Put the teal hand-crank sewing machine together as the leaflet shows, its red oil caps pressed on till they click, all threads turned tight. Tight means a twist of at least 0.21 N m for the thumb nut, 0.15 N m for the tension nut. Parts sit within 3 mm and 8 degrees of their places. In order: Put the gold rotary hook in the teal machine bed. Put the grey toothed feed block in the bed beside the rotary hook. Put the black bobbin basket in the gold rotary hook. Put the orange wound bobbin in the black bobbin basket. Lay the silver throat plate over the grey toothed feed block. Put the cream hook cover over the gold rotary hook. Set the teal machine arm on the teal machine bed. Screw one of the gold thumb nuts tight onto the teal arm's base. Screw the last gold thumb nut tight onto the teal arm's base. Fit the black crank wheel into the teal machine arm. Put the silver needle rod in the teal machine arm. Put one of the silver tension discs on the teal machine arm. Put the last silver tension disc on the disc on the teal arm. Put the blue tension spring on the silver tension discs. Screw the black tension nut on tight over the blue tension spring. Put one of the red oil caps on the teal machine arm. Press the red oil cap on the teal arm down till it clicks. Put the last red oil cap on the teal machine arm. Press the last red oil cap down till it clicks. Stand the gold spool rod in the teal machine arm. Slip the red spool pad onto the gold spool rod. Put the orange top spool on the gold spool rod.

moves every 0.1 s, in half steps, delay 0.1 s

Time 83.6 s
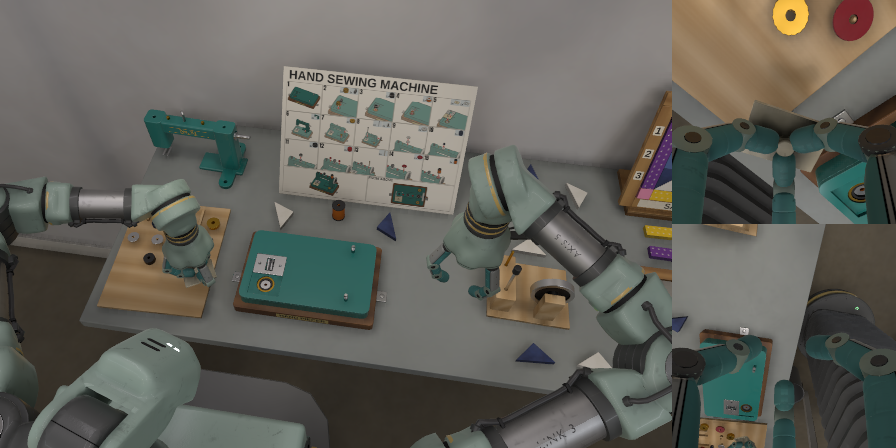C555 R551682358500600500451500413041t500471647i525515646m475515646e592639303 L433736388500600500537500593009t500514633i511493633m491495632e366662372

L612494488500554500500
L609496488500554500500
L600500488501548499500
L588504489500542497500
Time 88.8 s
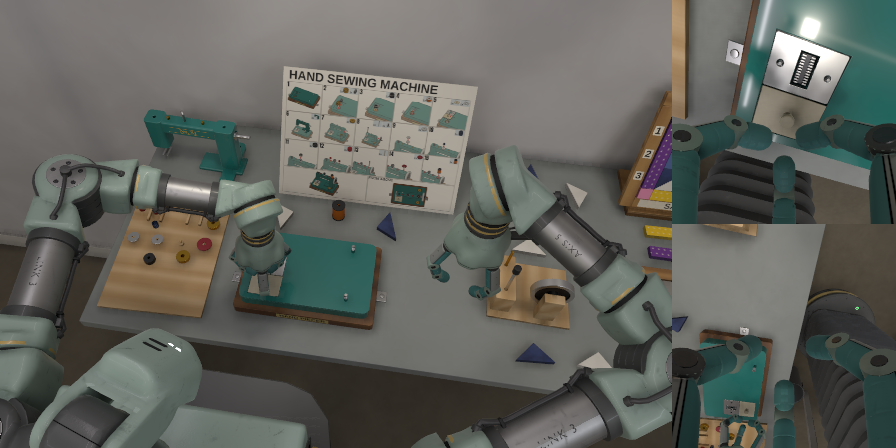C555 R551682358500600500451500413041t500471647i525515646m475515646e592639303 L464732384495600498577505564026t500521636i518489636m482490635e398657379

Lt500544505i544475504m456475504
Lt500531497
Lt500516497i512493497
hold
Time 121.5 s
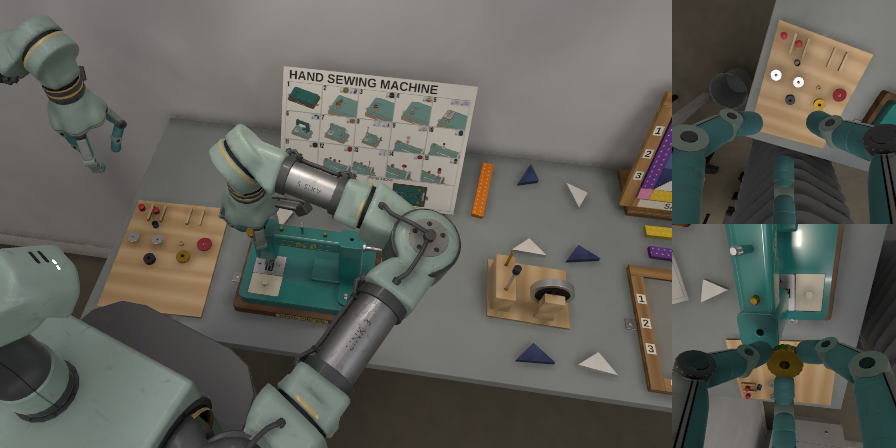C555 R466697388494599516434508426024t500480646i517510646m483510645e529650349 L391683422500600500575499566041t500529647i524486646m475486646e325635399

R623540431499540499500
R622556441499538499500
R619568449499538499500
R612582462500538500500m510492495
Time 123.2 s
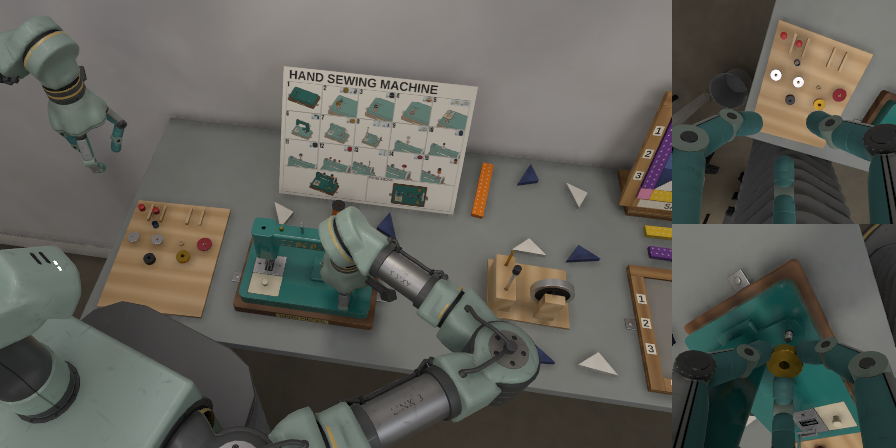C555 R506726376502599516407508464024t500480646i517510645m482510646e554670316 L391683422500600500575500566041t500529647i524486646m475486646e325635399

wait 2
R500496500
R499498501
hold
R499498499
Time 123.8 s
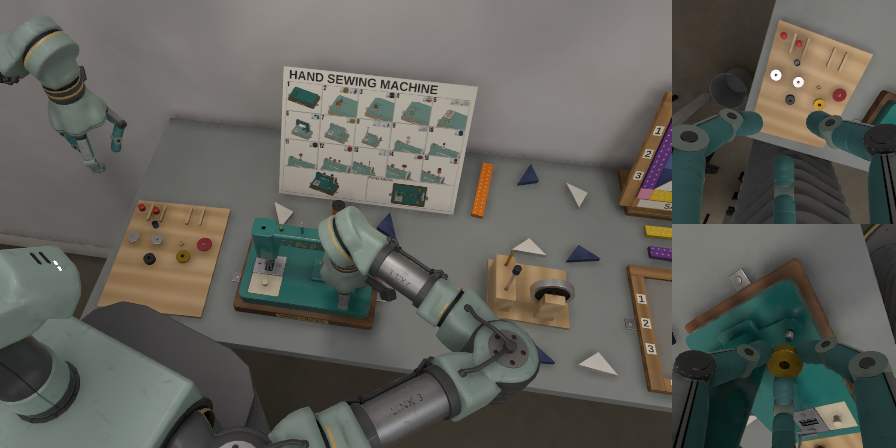C555 R506726376502599516407508464024t500480646i517510645m482510646e554670316 L391683422500600500575500566041t500529647i524486646m475486646e325635399

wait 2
R500504497
R501512499
R503524500
R501530501
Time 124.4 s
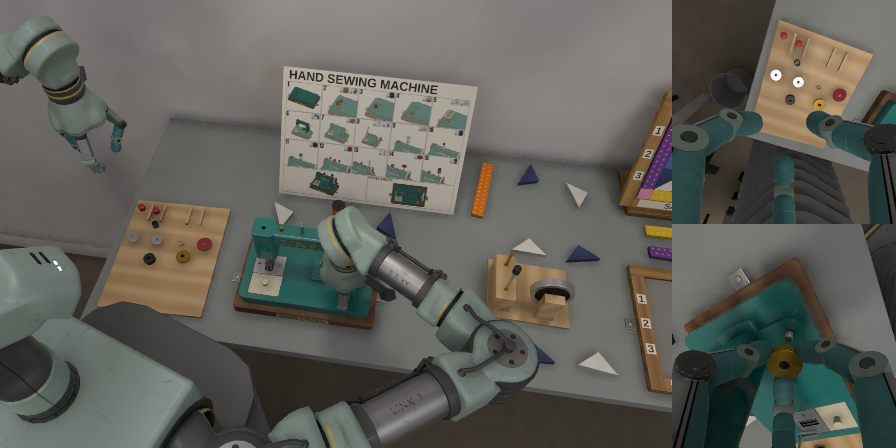C555 R506727376502599516407508464024t500480646i517510645m482510646e554671316 L391683422500600500575500566041t500529647i524486646m475486646e325635399

R500528500
R500524497
R500516497
R500512497
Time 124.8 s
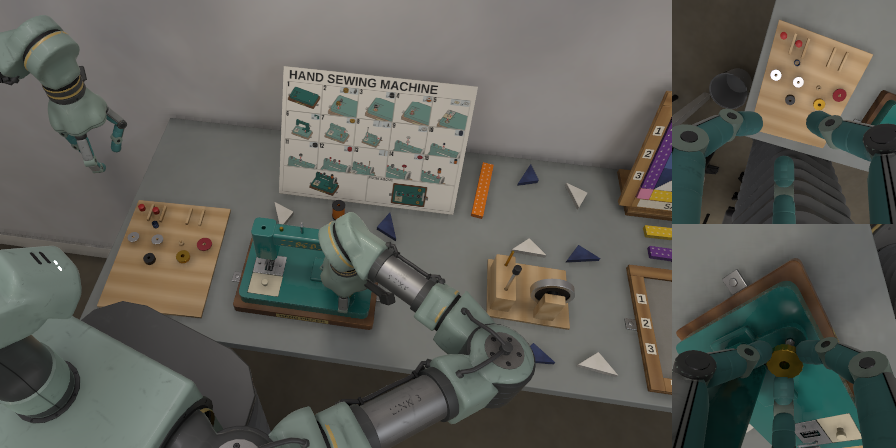C555 R506732376502599516407508464024t500480646i517510645m482510646e554674316 L391683422500600500575500566041t500529647i524486646m475486646e325635399

R500506497
R500504497
hold
hold
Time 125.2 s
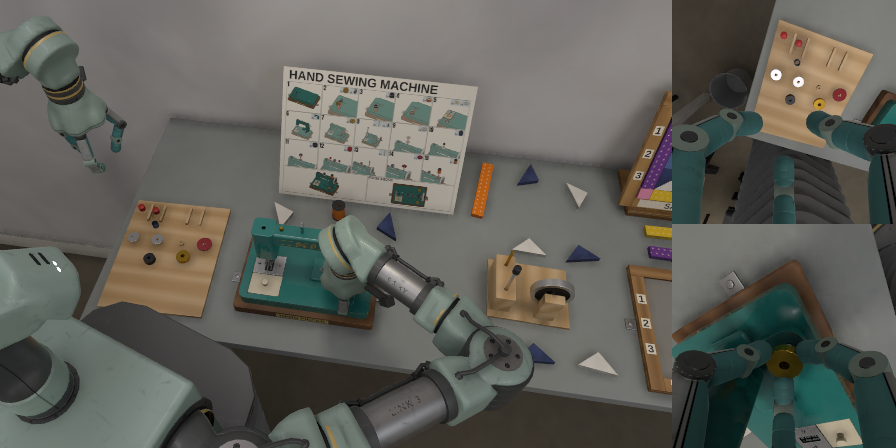C555 R506733376502599516407508464024t500480646i517510645m482510646e554675316 L391683422500600501575499566041t500529647i524486646m475486646e325635399

R500498500500500500500
hold
Rt500505498i493497497m507495497
Rt500507497i490495496m510493495
R500500497t500514493i481490490m518488489
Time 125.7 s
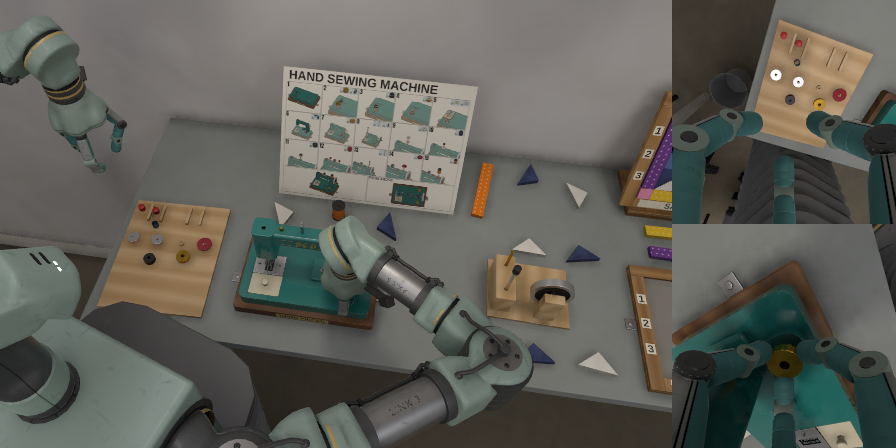C555 R506734376502599516407508464024t500480646i517510645m482510646e553675316 L391683422500600500575500566041t500529647i524486646m475486646e325635399

R500504497t500519490i475486484m524485484
R500506497t500521489i473485482m526484482
Rt500517492i478488487m521487487
Rt500506498i492496497m508496497
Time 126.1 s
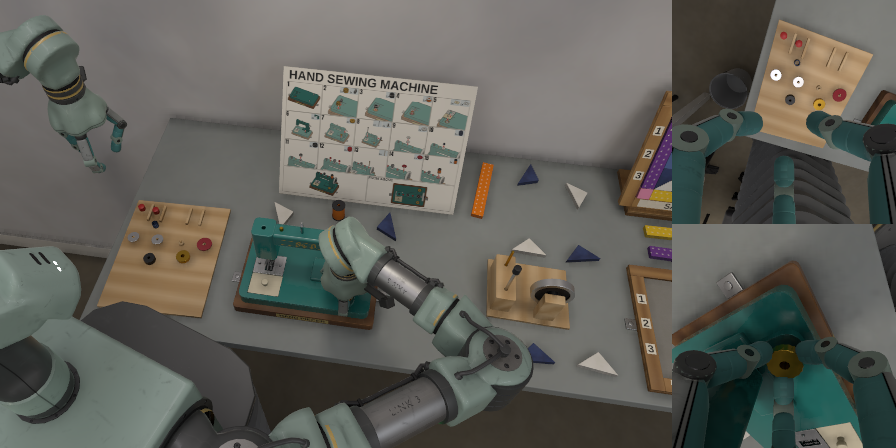C555 R506734376502599516407508464022t500481645i517509645m483509645e553675316 L391683422500600501575499566041t500529647i524486646m475486646e325635399

Rt500499500i501501500m499500500
R497500500503500500500t500498500i502502500m498501500
R494500497506500500500t500497500i503502500m497502500
R493502496508500500500t500496500i503502500m496502500
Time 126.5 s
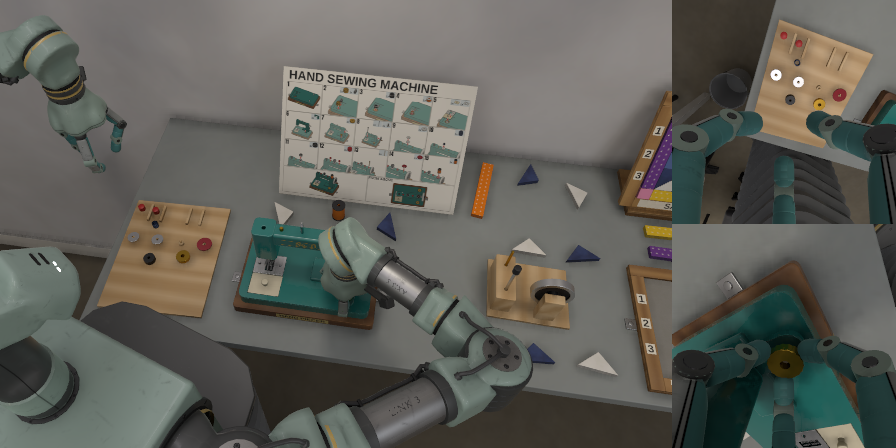C555 R506735376502599516407508464027t500479646i520511645m481510646e553676316 L391683422500600501575499566041t500529647i524486646m475486646e325635399

R492502494507500499500t500490500i508505500m492505500
R489504491t500489500i507505501m493504501
R483504486t500493501
R479504465m497502501
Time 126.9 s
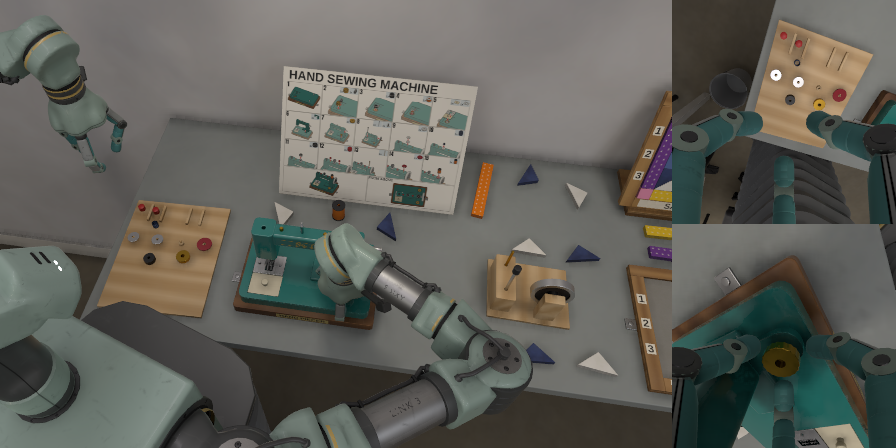C555 R505735376503598520407510464045t500468646i526515646m474514646e553677315 L391683422500600500575500566041t500529647i524486646m475486646e325635399

R472502443
R453500442t500501500
R432498460t500504499
R426498503t500508498
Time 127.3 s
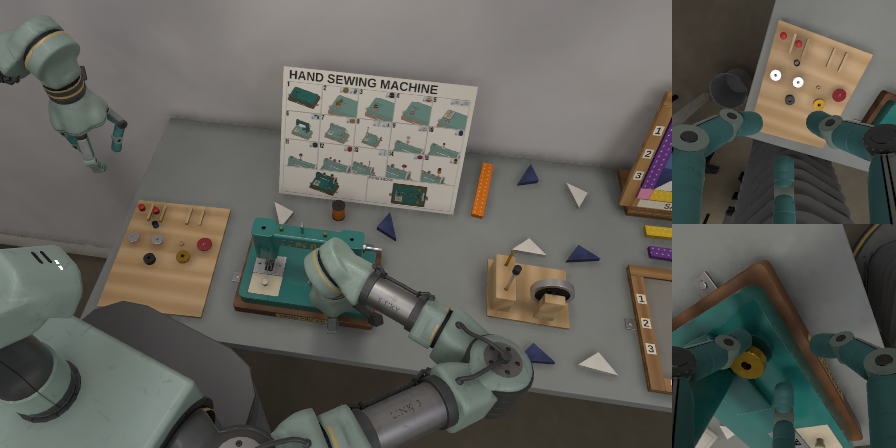C555 R500736369503598520407510465052t500461648i527516646m473516647e554678314 L391683422500600500575500566041t500529647i524486646m475486646e325635399

R439496546t500509498
R483498571t500506499
R527498567t500501500
R564498530t500498500
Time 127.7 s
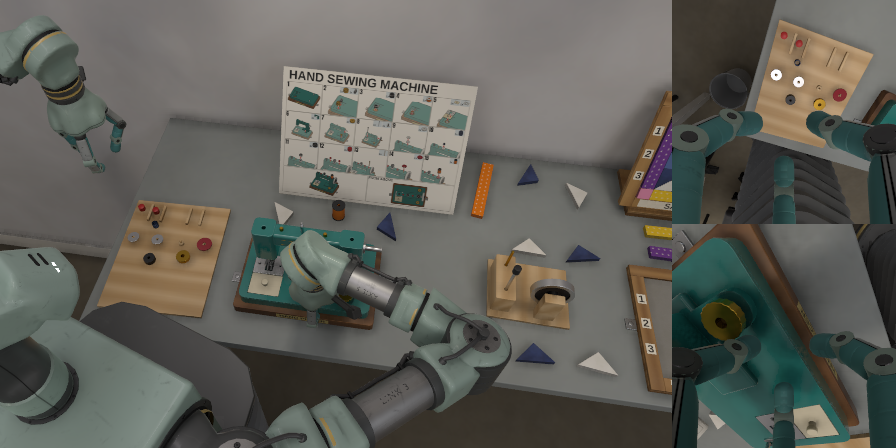C555 R492736375503598519407510464046t500471646i528516646m473516647e549679323 L391684422500600500575499566041t500529647i524486646m475486646e325635399

R575496487503500500500t500497501
R552496448
R517498424
R468498431
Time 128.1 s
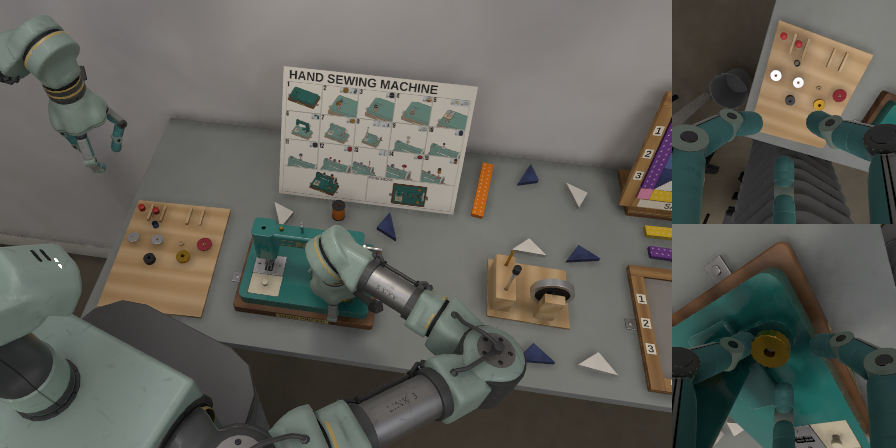C555 R502736375503598520407510464050t500465648i528516646m473516647e552678317 L391684422500600500575500566041t500529647i524486646m475486646e325635399

R434500456
R424500503t500507498
R438498545t500508498
R481498569 L497500503
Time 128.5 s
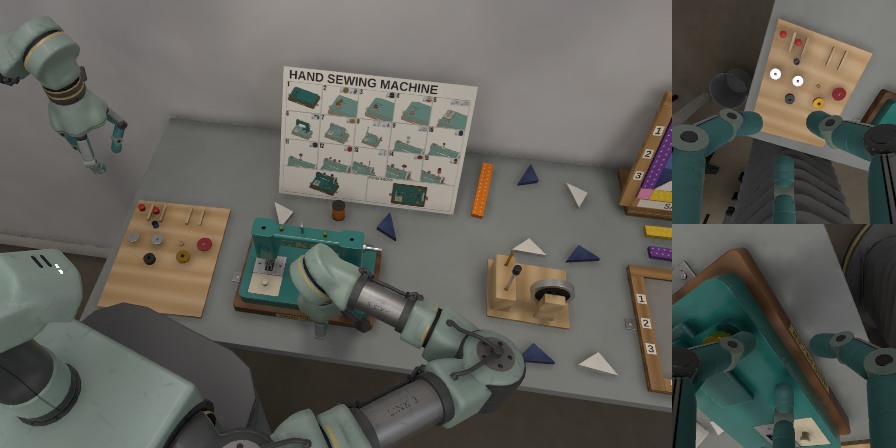C555 R495736368503598520407510465048t500468647i528516646m473516647e552679317 L391683422500600501575499566041t500529647i524486646m475486646e325635399

R527498564t500501500
R562498528t500499500
R574496489t500498500
R551496449
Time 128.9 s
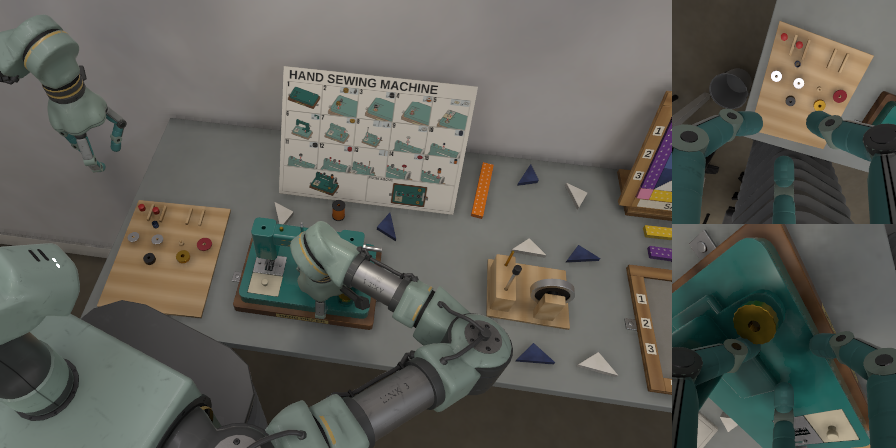C555 R497736378503598520407510464046t500470646i528516646m473516647e549679322 L391684423500600500575500566041t500529647i524486646m475486646e325635399

R517500424t500498501
R468500428t500501500
R432500455t500504499
R425498501t500507499
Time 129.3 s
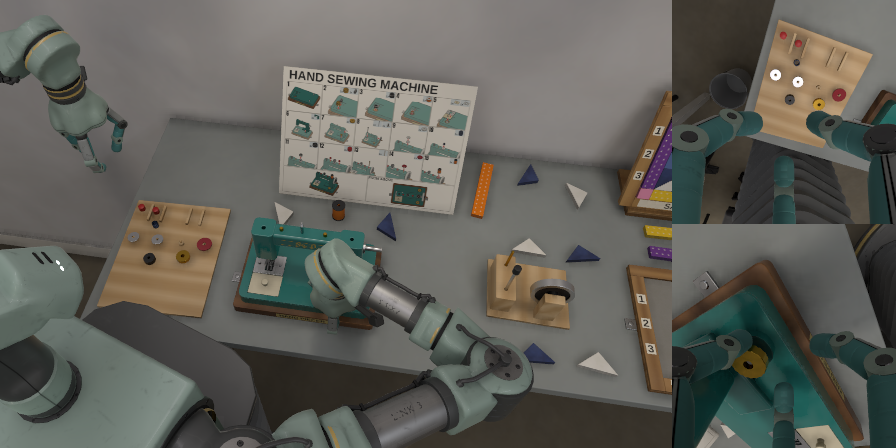C555 R499736368503598520407510465051t500462648i528516646m473516647e553679314 L392683422500600501575499566041t500529647i524486646m475486646e325635399

R438498545t500508498
R483498571t500506499
R525498565t500501500
R561498530t500499500
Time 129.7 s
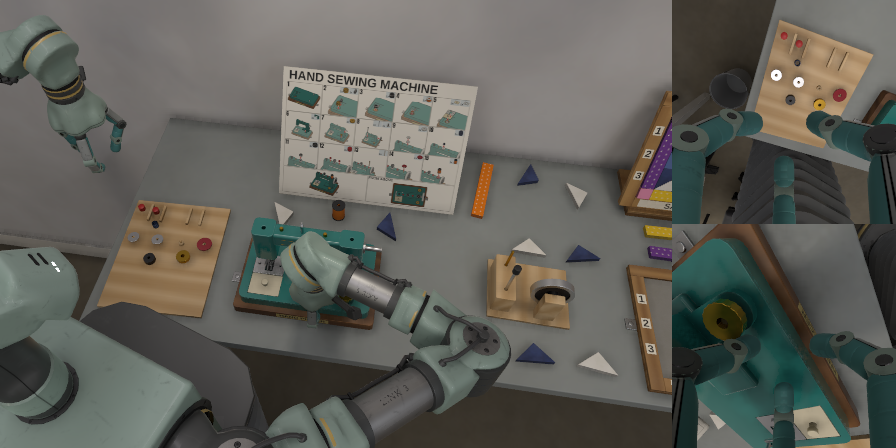C555 R493736375503598520407511464046t500470646i528516646m473516647e549680322 L391684422500600500575499566041t500529647i524486646m475486646e325635399

R572496487t500497500
R551498446t500498500
R517500424
R468500431
